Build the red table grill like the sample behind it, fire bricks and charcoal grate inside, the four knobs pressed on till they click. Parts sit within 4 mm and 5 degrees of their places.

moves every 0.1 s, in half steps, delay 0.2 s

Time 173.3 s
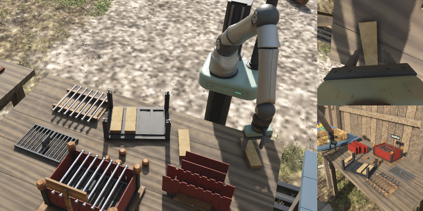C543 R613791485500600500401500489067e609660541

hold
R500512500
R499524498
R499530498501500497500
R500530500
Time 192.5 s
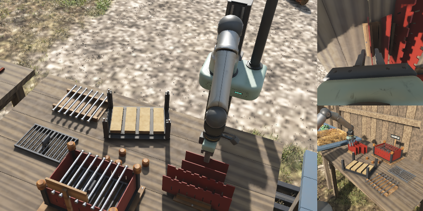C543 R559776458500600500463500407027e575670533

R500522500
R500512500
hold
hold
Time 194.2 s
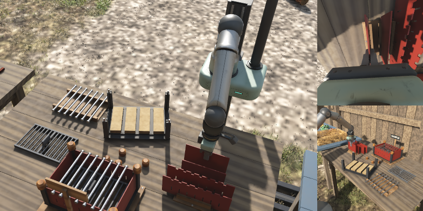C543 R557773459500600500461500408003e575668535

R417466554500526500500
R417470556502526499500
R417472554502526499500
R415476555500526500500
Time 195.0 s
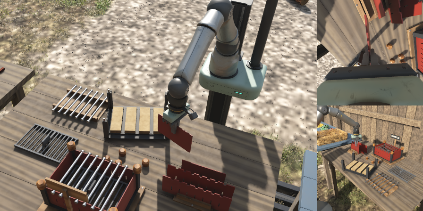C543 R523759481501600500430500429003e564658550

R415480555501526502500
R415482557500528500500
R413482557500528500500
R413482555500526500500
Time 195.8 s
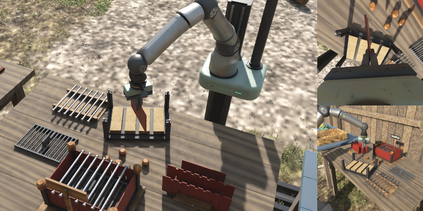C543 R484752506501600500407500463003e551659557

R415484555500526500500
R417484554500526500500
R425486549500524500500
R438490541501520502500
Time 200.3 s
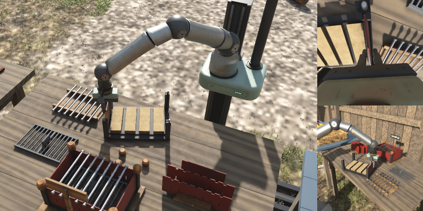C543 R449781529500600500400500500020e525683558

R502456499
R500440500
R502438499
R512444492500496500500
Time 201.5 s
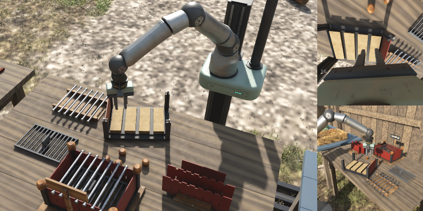C543 R469761513500600500402500478028e541667556

R582502434500472500500
R584504433500472500500
R586506434500474500500
R584506435500474500500
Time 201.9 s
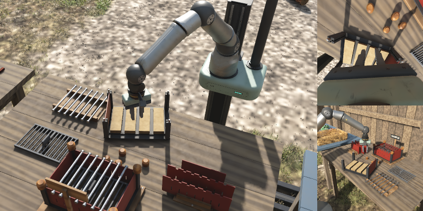C543 R488761498500600500409500458028e550664552

R584506433500472500500
R582508434500472500500
R582508434500472500500
R584506433500472500500
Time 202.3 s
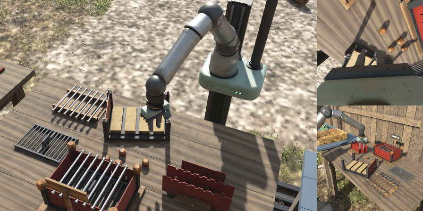C543 R506762484500600500420500440028e557663547

R585506433500474500500
R584508435500474500500e533516466
R584508433499472498500e533520466
R582510434500472500500
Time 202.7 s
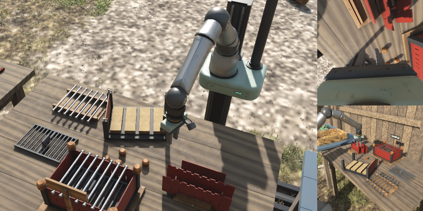C543 R525764469500600500434500424028e564666541

R580510436500474500500
R574508443500476500500
R561508453500480500500
R543508465498486501500
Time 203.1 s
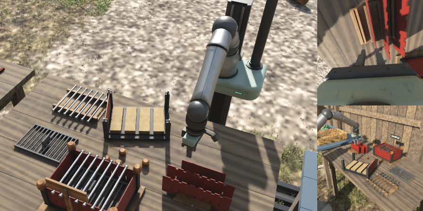C543 R543766455500600500452500413028e570671533

R529508478497490499500
R513504489
hold
hold
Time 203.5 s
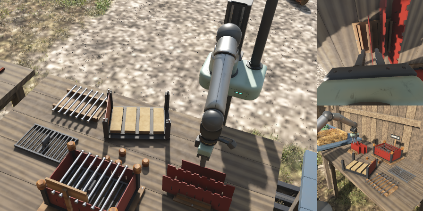C543 R553768447500600500462500407028e574676529

hold
hold
R500516500
R500532500
R500542500
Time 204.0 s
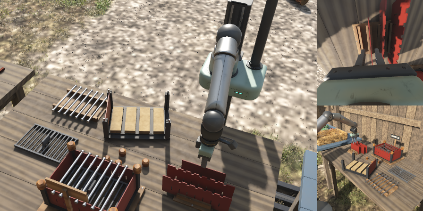C543 R554768446500600499463500407028e574676528

R500542500
R500542500
R500542500
R499532498
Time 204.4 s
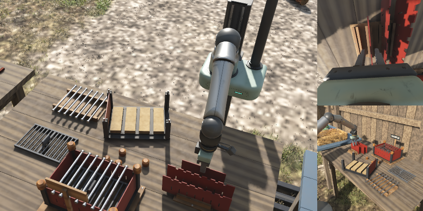C543 R554777446500600500463500407028e573679526

R500522500
R500510500
hold
R500500500
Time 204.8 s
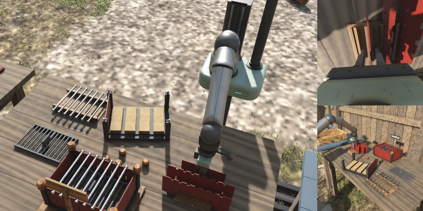C543 R554784446500600500463500407028e573682524

R500500500500500500472
hold
hold
hold
hold
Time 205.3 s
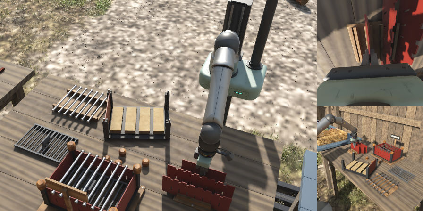C543 R554784446500600500463500407002e573682524

hold
R500478500
R498456501
R496432506500502500500
R493420517500508500500
R485418538500518500500
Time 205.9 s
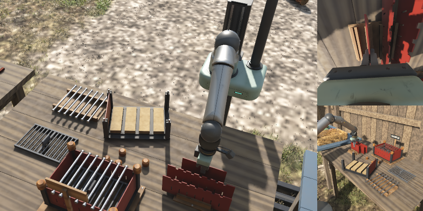C543 R554779446500600500463500407003e573680526

R474424563500526500500
R466436578500532500500
R466446584500534500500
R466456589502534499500
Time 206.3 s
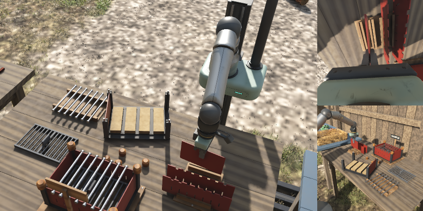C543 R550763455500600499452500412003e573668535

R464462589502536499500
R463466588500536500500
R465468587500536500500
R464472589502536499500e513464555
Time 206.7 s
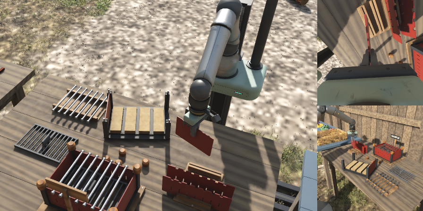C543 R543753474500600500430500428003e574655549

R465474587502536499500
R465474587500536500500
R463476588500536500500
R463480588500536500500
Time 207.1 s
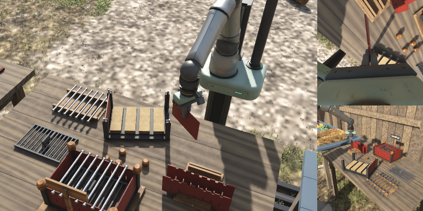C543 R535747493500600500413500450003e576647562

R465484587502536499500
R465488587502536499500
R468494582500534500500
R471508568500528500500
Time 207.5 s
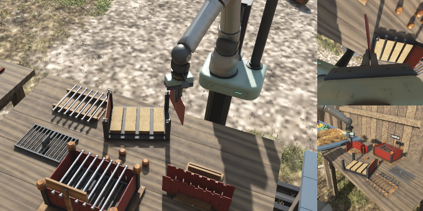C543 R527743512500600499403500476003e578642574

R479520551500520500500
R488524529502512499500
R495522512
R500520500
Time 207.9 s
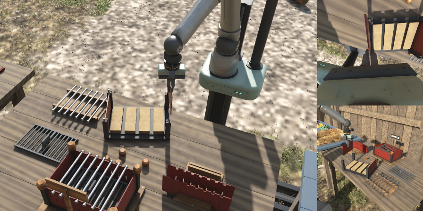C543 R520745527500600499400500498003e578640580

R499516498
R500508500
hold
hold
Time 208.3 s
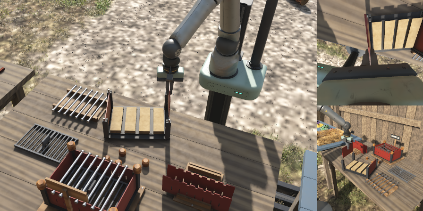C543 R520750529500600500400500500003e576641578

R500506500
R498516501
R498518501
R498514501
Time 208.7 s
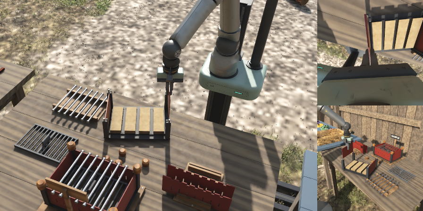C543 R520751529501600500400501499003e576641577

R500512500
R500512500
R500512500
R500512500
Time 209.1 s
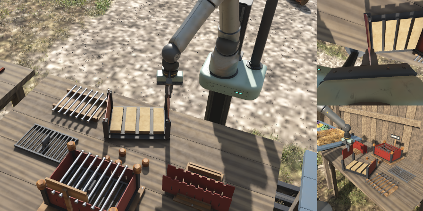C543 R520755529501600500400501500003e575642575

hold
R500500500
hold
hold
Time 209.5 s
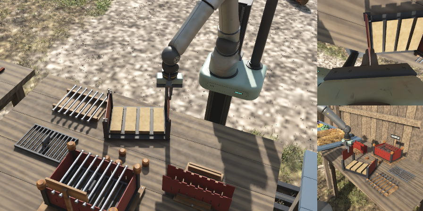C543 R520758529501600500400501500003e574642573

R500514500
R500534500
R500550500
R500556500
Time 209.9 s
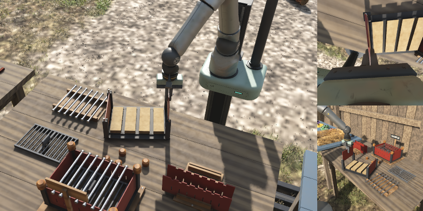C543 R520761529501600500400501500003e573643573

R500558500
R498556501
R498544501
R498532501
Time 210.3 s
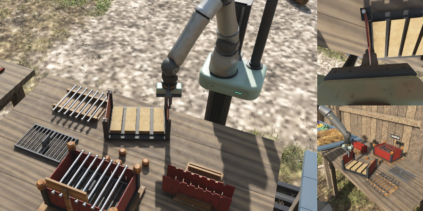C543 R520774529501600500400501500003e568647566

R498522501
R500514500
R500504500
hold
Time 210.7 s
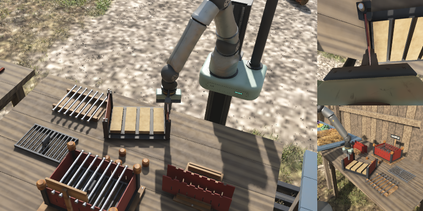C543 R520781529500600500400500500003e564650562

hold
R498504501502500499517
hold
R500502500
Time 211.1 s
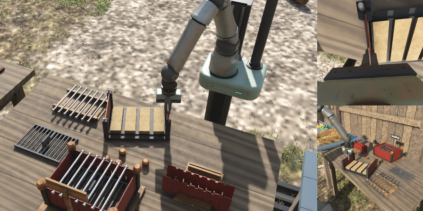C543 R520781529500600499400500500003e564650562

hold
hold
hold
hold
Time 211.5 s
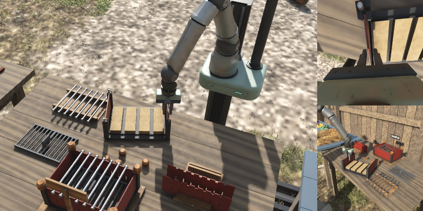C543 R520781529501600499400501500020e564651561

R500496500
R500480500
R500460500
R500444500
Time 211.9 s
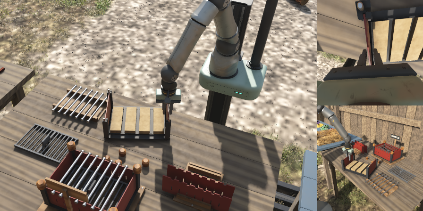C543 R520781529501600500400501500020e564651561

R501438497
R505440488500506500500
R509444476500514500500
R512458460502524499500
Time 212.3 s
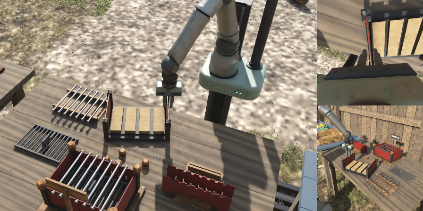C543 R520768528500600499400500501020e569646567

R516472446502532499500
R518484439500536500500
R519490441500536500508e517512467
R517494442500536500500
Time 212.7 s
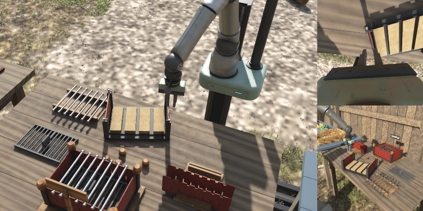C543 R523760518500600500402500520020e574645568

R518498439500534500500
R519500441500534500500
R519500441500536500500
R519502441500536500500
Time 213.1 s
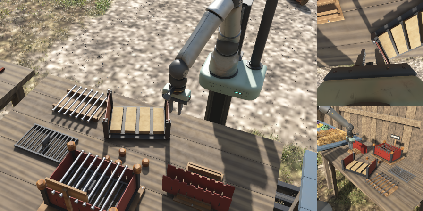C543 R527759506500600500411500546028e577648561

R519502441500534500500
R516504440498534501500
R517504442498536501500
R519504441500536500500
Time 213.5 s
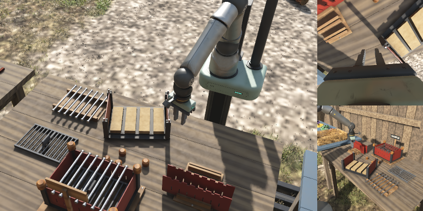C543 R531759492500600500426500568028e579652552

R521506441500534500500
R519506441500536500500
R517506442500536500500
R516508440500534500500
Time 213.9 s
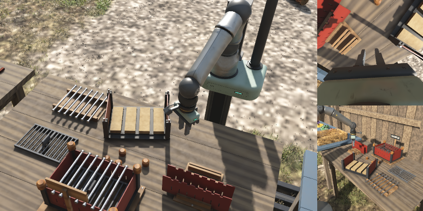C543 R535760479500600500447500585028e582657544

R519508441500534500500
R519508441498536501500
R519508441498536501500
R519508441500534500500
